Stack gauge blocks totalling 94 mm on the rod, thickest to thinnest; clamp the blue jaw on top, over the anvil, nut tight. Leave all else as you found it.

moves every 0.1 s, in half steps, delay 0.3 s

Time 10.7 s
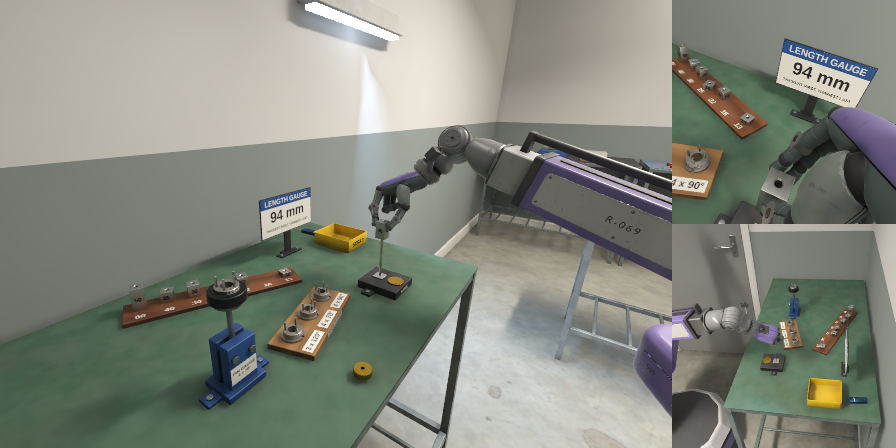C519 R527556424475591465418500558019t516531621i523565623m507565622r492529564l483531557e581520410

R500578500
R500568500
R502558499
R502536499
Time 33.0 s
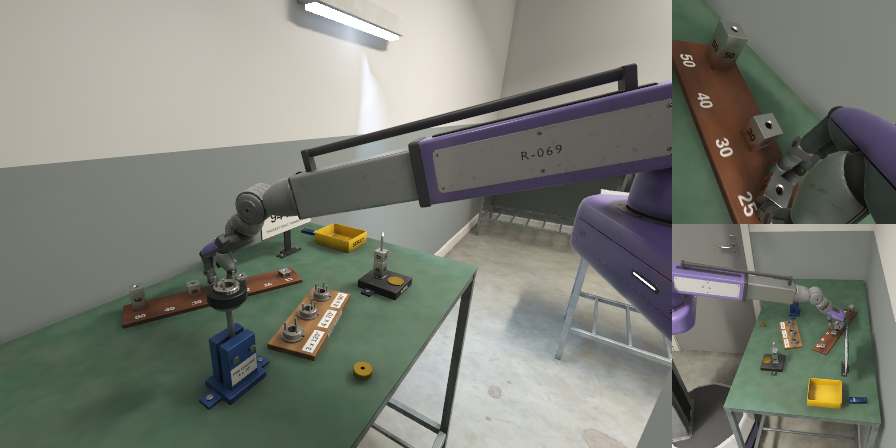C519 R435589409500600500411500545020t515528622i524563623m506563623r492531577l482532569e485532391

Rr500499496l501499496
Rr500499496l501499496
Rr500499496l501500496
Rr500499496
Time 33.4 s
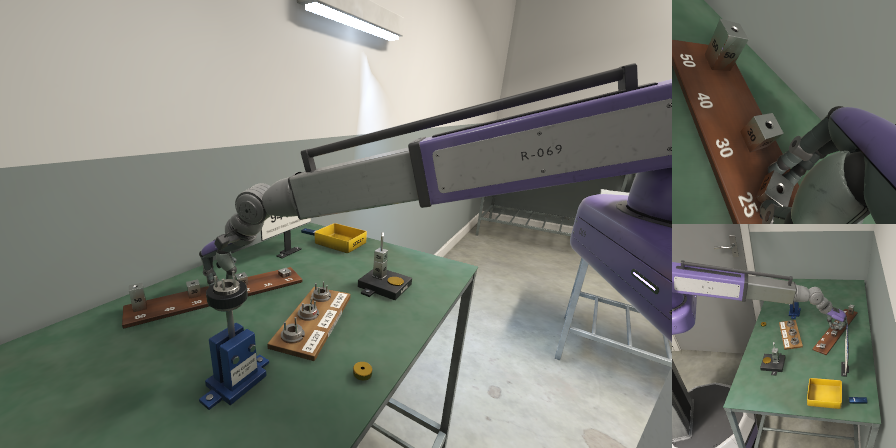C519 R435589409500600500411500545019t515529621i524563623m506563623r492530573l484530564e485532391

Rr500499496l500500498
R503498501t503521493r500499496l500500498
hold
Rm500490496r500500496l500501499
R503498501
Rt503519493i498491498l500501499
hold
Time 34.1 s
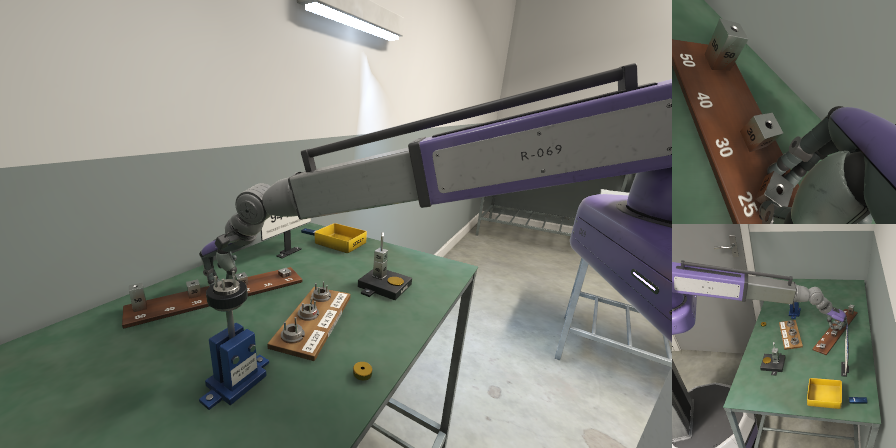C519 R435589409500600500411500545019t515529622i524562623m506563623r492528567l484530558e485532391

R505482502500498500500i498492498m499491496r499501497
R513454503500490500500i499492498
R529430503500480500500t502520493
R548422507500470500500i499491498
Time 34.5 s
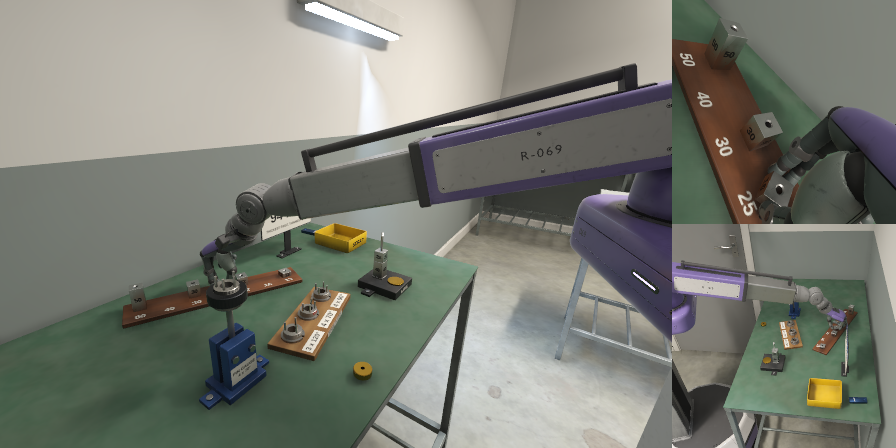C519 R435589409500600500411500545019t515529622i523562623m507562623r492528565l483531557e485532392

R564430510500462500500
R575440511500460500500
R582448512500460500500
R588458514500460500500
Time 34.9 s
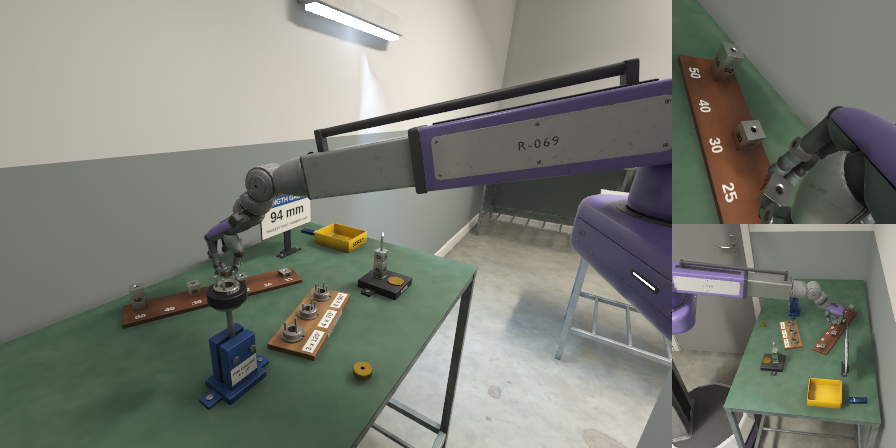C519 R442576410500600500404500530019t516529622i523563623m506562623r492529564l483531556e495519397

R592462514497460499500
R592468514497462499500
R593472516499460498500
R593476516499460498500
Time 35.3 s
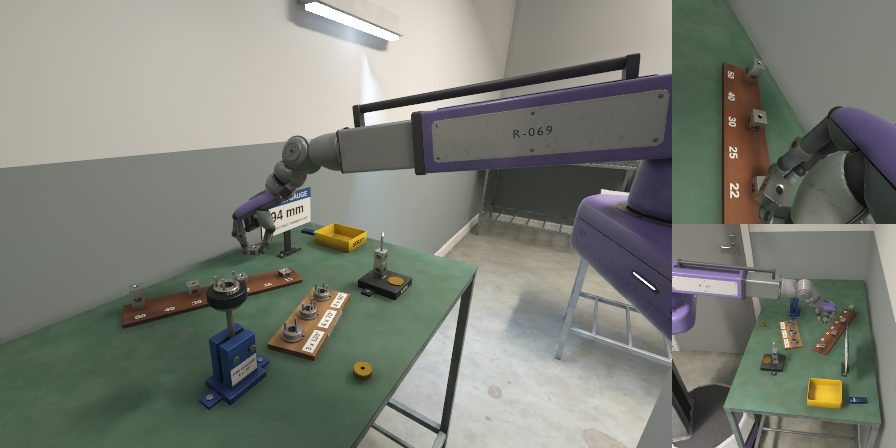C519 R459566412499600501400499501019t516529622i523563623m506562623r492529564l483531556e511511404

R595478515499460498500
R597480514499460498500
R595482515499460498500
R595482515499460498500
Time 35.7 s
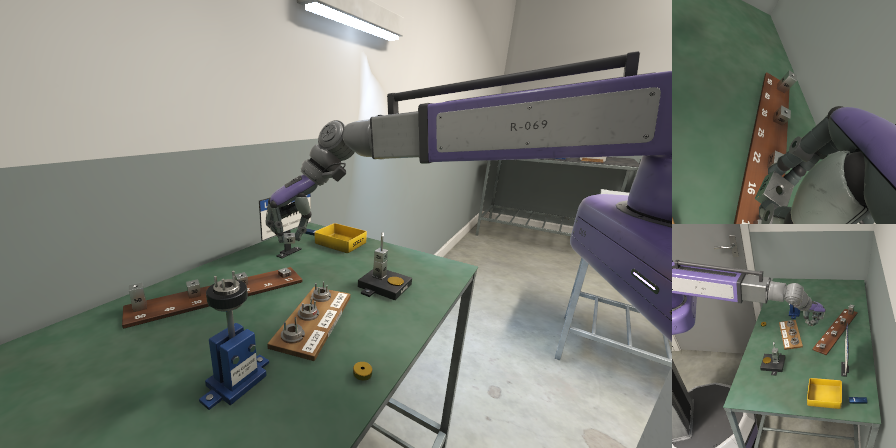C519 R479560415500600500404500473019t516529622i523563623m506562623r492529564l483531556e526506412

R595482515499462498500
R597484514499462498500
R597486514498460496500
R598488516498460496500
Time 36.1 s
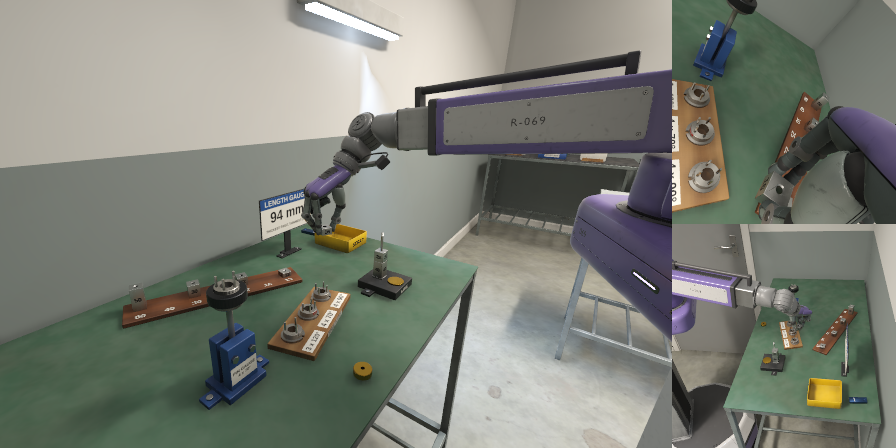C519 R496557418499600500414499450019t516529622i523563623m506562623r492529564l483531556e536504418

R589494516499464498500
R573504512501474497500
R550512506500484496500
R524514503498492496500
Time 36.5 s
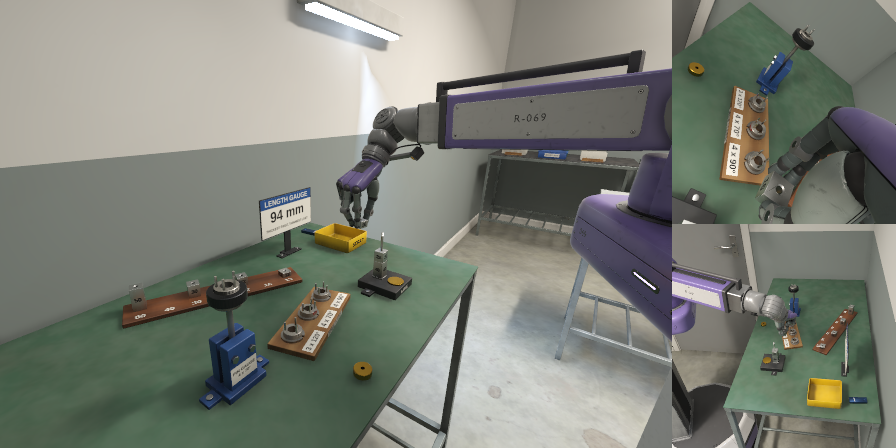C519 R516553421499600500431499428019t516529622i523563623m506562623r492529564l483531556e548502424

R507512501
hold
hold
R500498500502500499500
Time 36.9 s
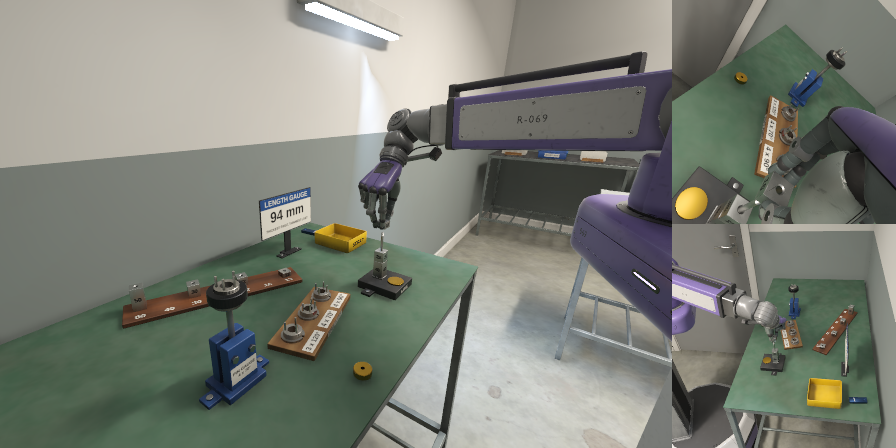C519 R526555422500600499442499419019t516529622i523563623m506562623r492529564l483531556e554503427

hold
hold
hold
hold
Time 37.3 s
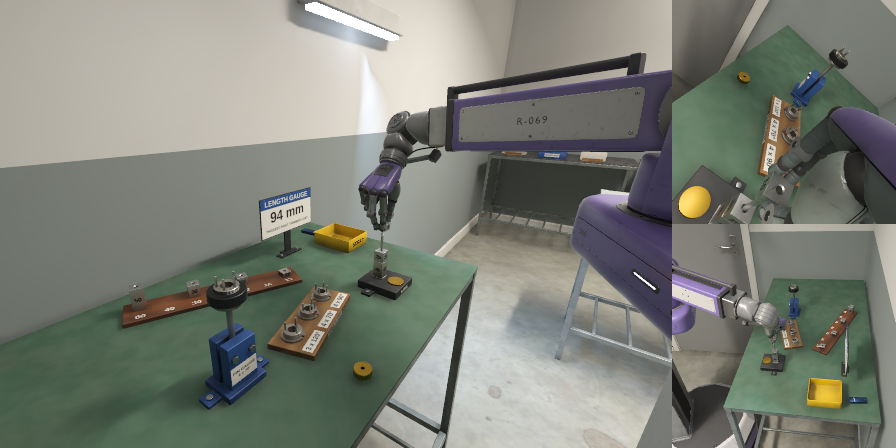C519 R526556422500600499442500419019t516529622i523563623m506562623r492529564l483531556e554503427

R500500500
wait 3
R500500500499500503500
R502506499500500504500
R502510499500500504500
R502510499
R500510500
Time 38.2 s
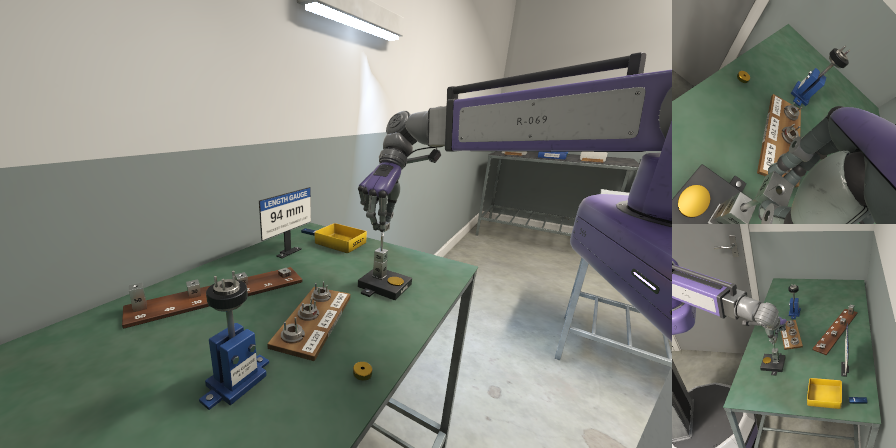C519 R526556423500600500442500419019t516529622i523563623m506562623r492529564l483531556e554504427

R500510500
R500510500
R500510500
R502508499
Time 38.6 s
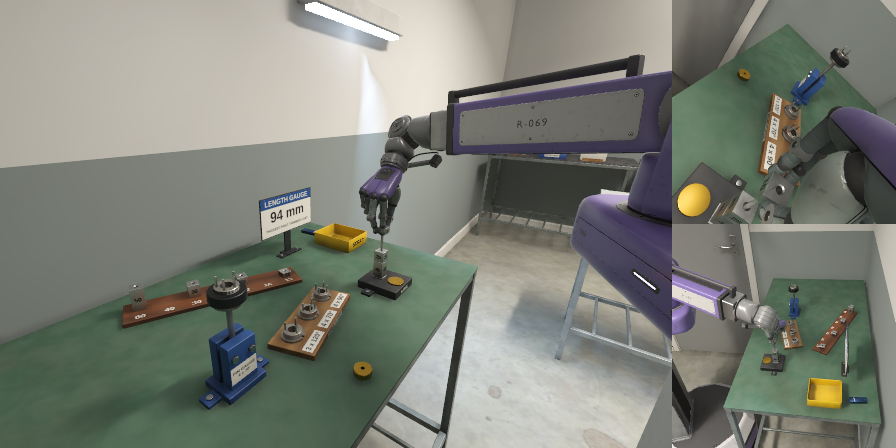C519 R526559422498600500442498419019t516529622i523563623m506562623r492529564l483531556e555506427

R500498500
R500498500t502521492m499491497r500500499
hold
hold
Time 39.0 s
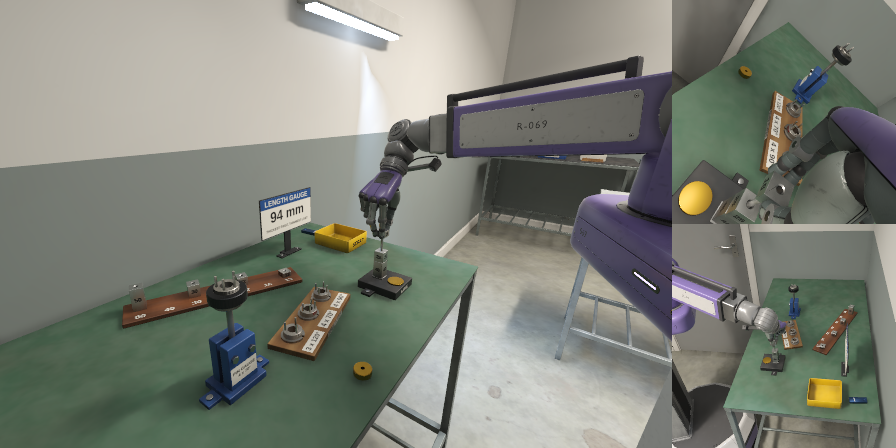C519 R526560422498600500442498419018t515529622i523563623m506562623r492529564l483531556e555507427

hold
hold
hold
hold
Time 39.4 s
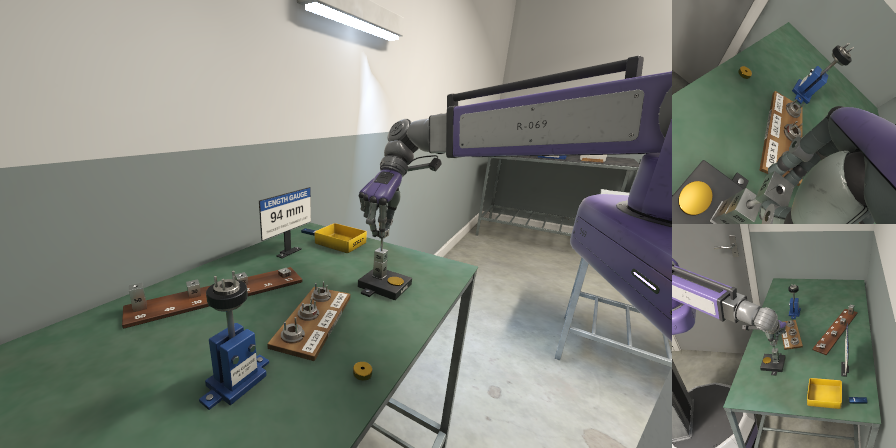C519 R526560423498600500442498419019t515529622i523563623m506563623r492529564l483531556e555507427

R502498499t502520493m500491497
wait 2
R500502500t502519493i499492498m500492496
R500506500
R500506500t502518494m500492497
Rt502520493i499491498m500491497
Rt502521492i499490497m499490496
